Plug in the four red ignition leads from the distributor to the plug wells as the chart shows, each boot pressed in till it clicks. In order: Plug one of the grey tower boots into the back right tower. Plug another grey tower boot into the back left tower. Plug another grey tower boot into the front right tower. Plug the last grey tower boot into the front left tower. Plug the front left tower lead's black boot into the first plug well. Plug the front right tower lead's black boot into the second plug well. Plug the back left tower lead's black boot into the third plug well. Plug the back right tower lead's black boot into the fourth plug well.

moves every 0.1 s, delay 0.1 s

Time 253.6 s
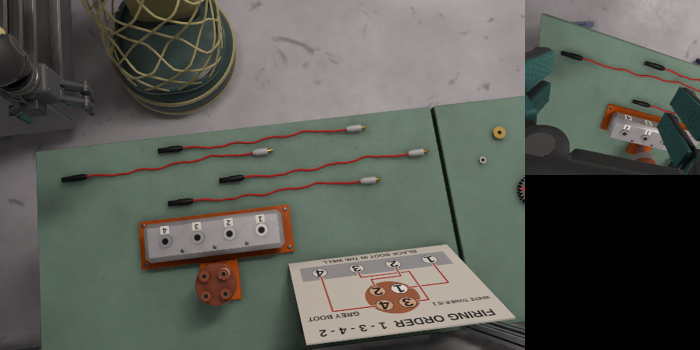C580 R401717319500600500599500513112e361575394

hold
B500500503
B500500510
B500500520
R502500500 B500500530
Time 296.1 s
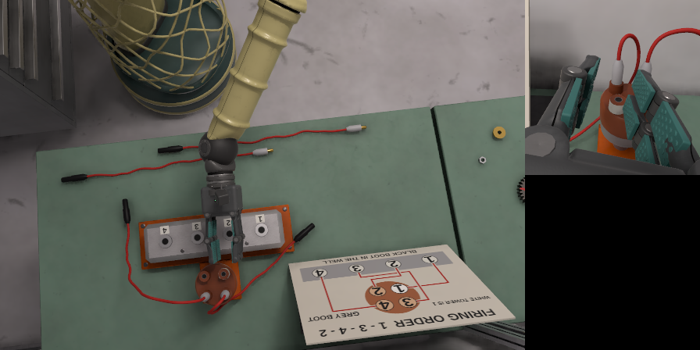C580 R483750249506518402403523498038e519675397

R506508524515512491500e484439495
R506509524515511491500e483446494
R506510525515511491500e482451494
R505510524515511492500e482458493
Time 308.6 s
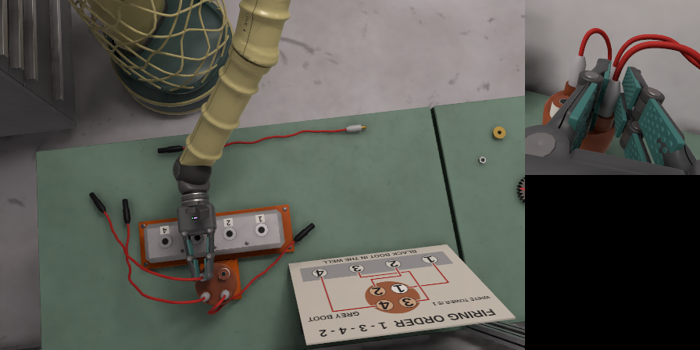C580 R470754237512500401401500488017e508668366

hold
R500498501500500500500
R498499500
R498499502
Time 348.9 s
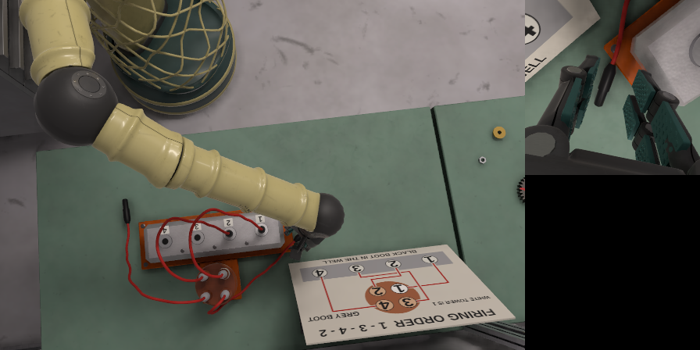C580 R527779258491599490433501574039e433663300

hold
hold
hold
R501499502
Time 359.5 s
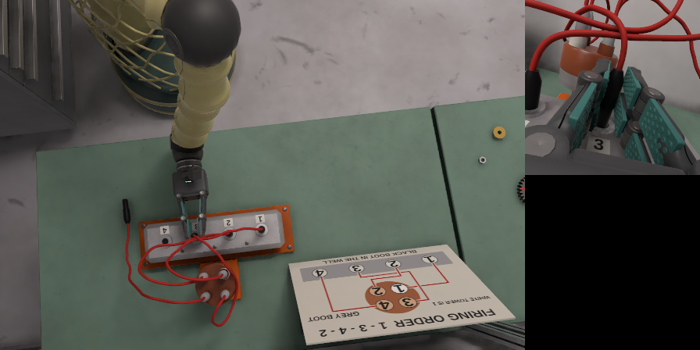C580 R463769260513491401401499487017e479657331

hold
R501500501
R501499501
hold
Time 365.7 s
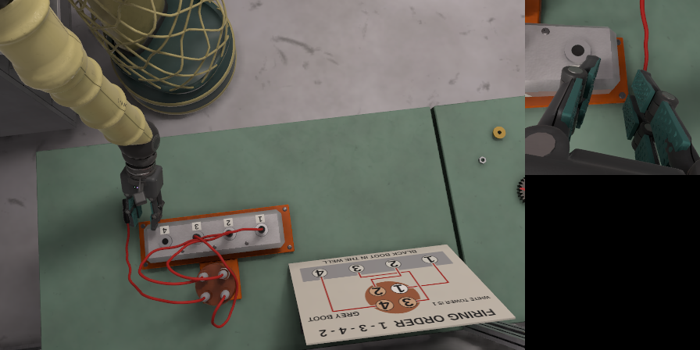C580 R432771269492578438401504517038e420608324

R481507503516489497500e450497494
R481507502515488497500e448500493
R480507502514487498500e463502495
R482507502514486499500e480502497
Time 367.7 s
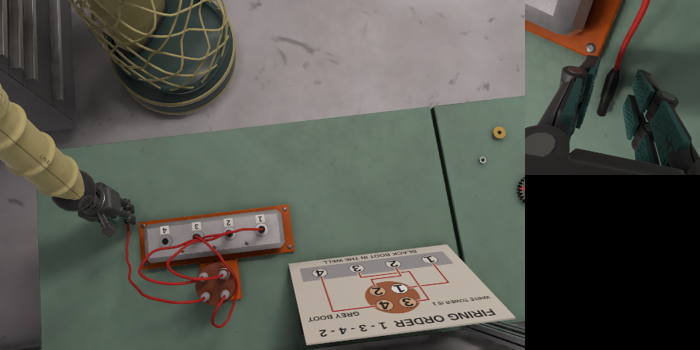C580 R414786269513598485403509476038e399615315

R501512499e494512491
R501504500e495505496
R501501501e497502498
Re499501500
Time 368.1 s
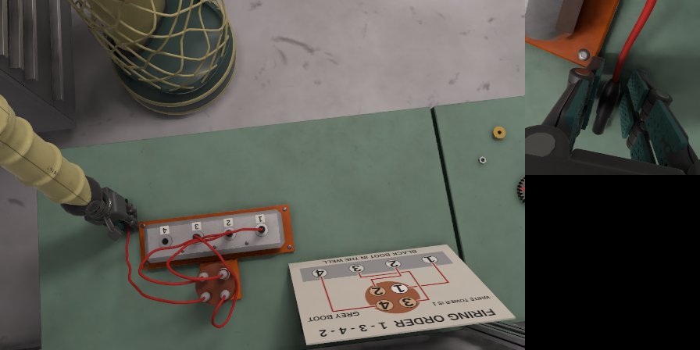C580 R414792268512598485403509477029e398620311

R500499501500500500472
hold
hold
hold
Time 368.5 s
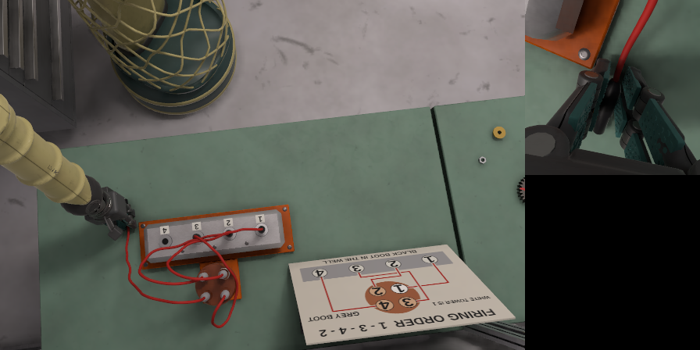C580 R414792268512598485403509477017e398621311

hold
hold
hold
hold
R501495500
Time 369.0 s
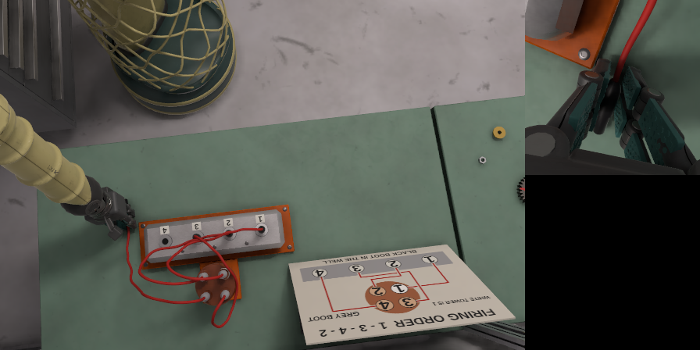C580 R414792268512598485403509477017e398621311

R501489500499502500500
R504483500496505500500
R506479500492509500500
R509478500490512500500e469487509
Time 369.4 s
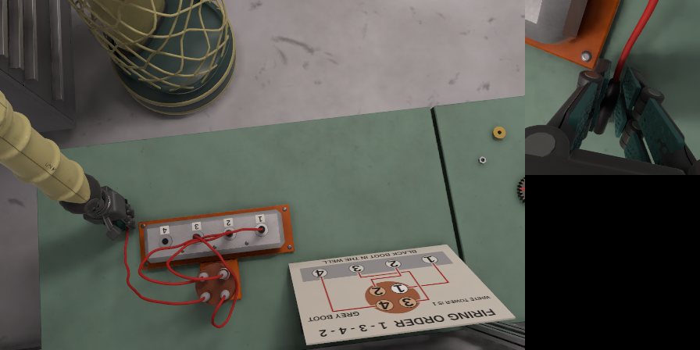C580 R415788268512598482402508480017e397617313

R510479499488514500500e465492506
R511480498486514501500e466497504
R510481498486513501500e471501502
R509481498486512502500e485500502
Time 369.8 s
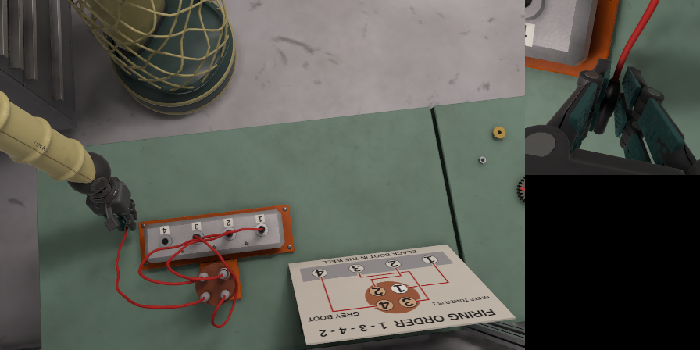C580 R419779267506593463400506499017e383613316

R508480498485512503500e507497502
R510481498484511503500e518498500
R512482498483509504500
R511485497482507505500
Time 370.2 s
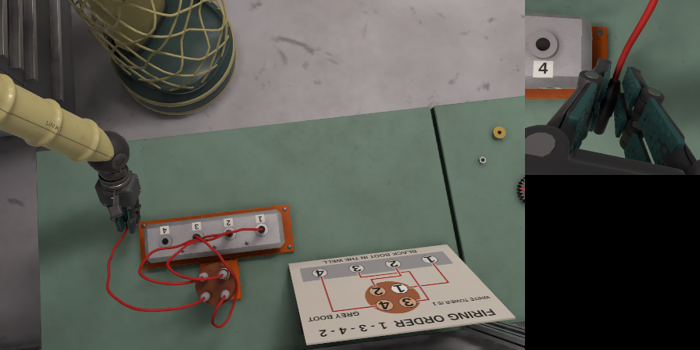C580 R423771266495582444401505516017e383612317

R511488496482506506500
R513490496482503506500
R514491496481501506500e530516489
R514491497481499505500e531518489
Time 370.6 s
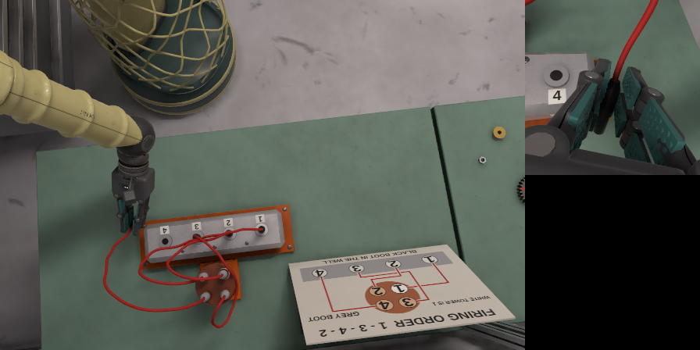C580 R427765265483564425403502523017e393616314

R513492497482496505500e534518491
R513494496482494505500e534519492
R513497496482492504500e533522491
R512499496483490504500e530523491
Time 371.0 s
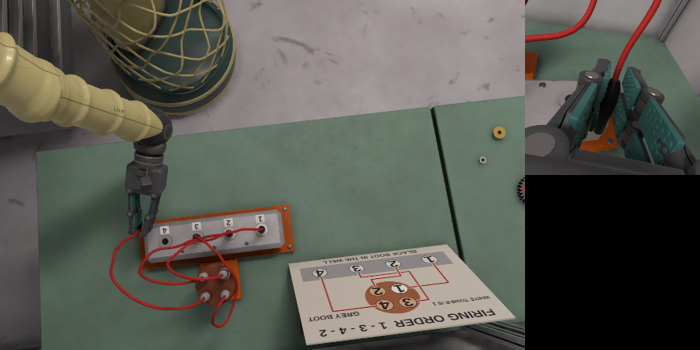C580 R433761263483540410402501519017e407623310

R512499497484489503500e533523494
R511500497485488502500e550521502
R512500496485487501500e564520509
R511501495487488500500e561522510
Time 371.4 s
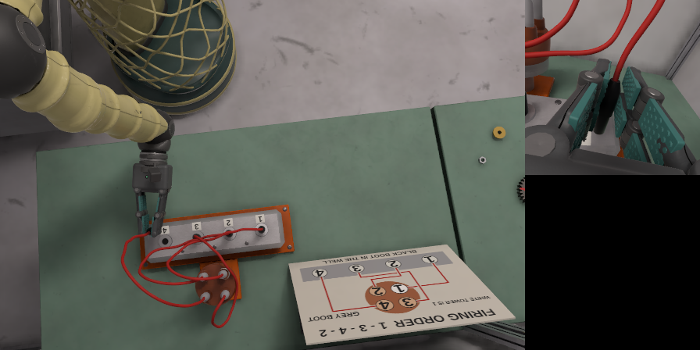C580 R439761261497516401400500503017e424632309

R509503494490490500500e549523509
R505504492494494500500e535518507
R503504492497498500500e523511506
R503501496499499500500
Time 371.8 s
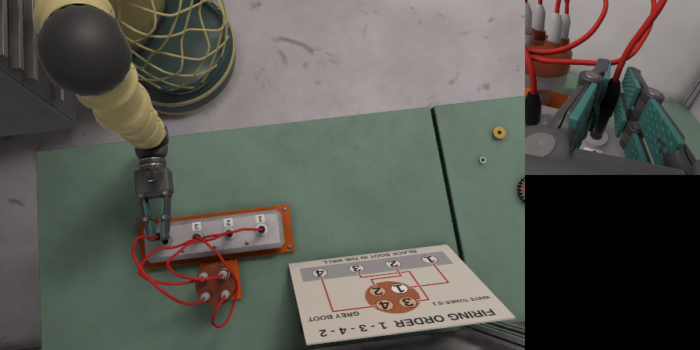C580 R442762258512501401401500488017e445641313

hold
R500499501
hold
hold
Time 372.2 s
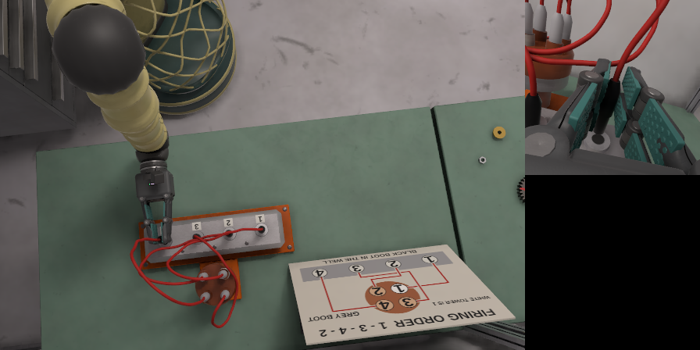C580 R443762257513500401401500487017e448643314

R499499501
R498500500e503501501
R498503500e510505503
R499506500e514508504
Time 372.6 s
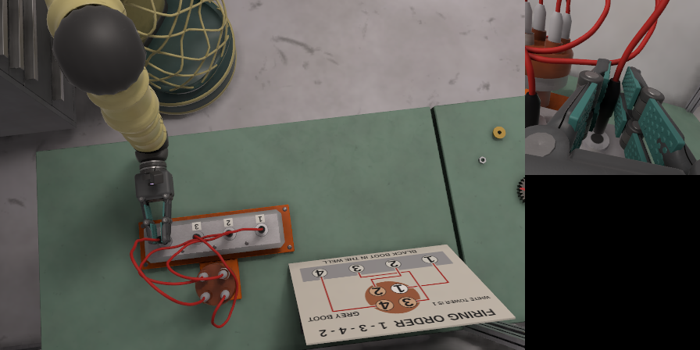C580 R443762257513500401401500487017e448643314

R500507500e516509505
R499507500500501500500e516510505
R499507501e516510505
R500505501e512508504
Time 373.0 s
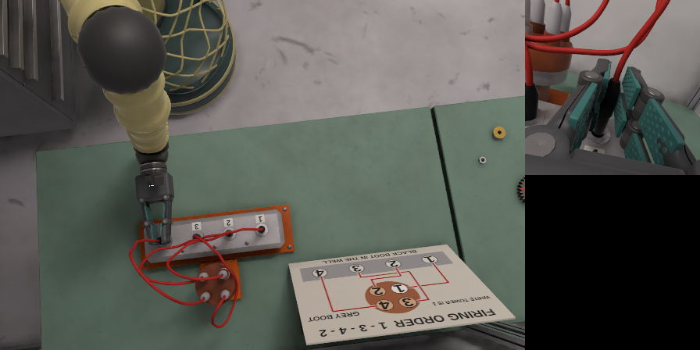C580 R442766256513500401401500487017e455647316

Re505504502
hold
R500500501
hold
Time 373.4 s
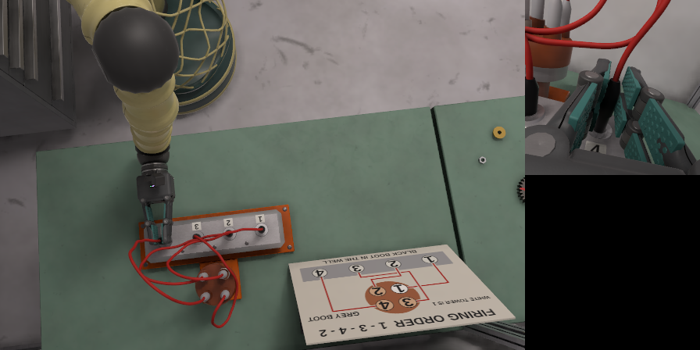C580 R443767257512500401401500488017e458649317

R500502501e504504501
R499507501e511509503
R499510501e515514505
R500512501e515515505
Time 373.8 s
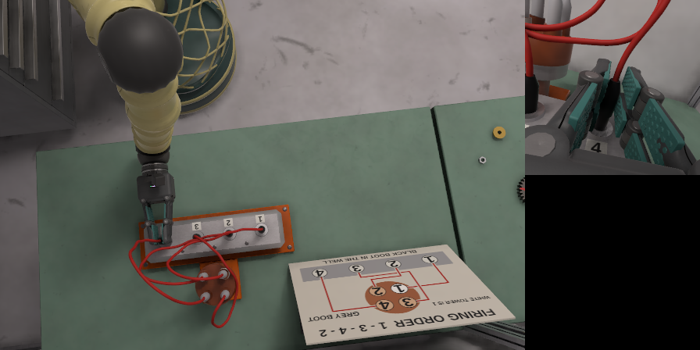C580 R443768257513500401401500487017e460651317

R500513501e515515505
R499513500e514515505
R499513500e511513504
Re505506502
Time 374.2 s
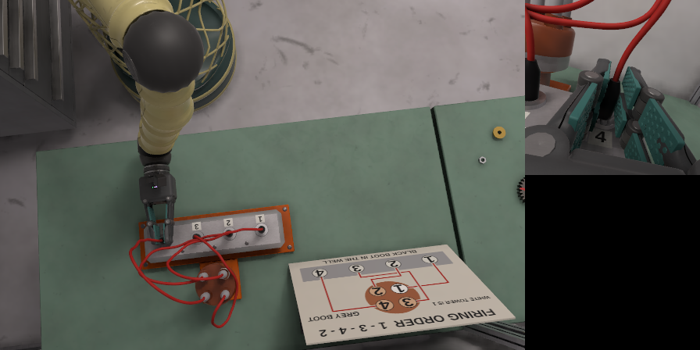C580 R443773257512498401401500488017e467658320

R499504500e506501504
R500499500e509497508
R501497500e510496509
R500496501
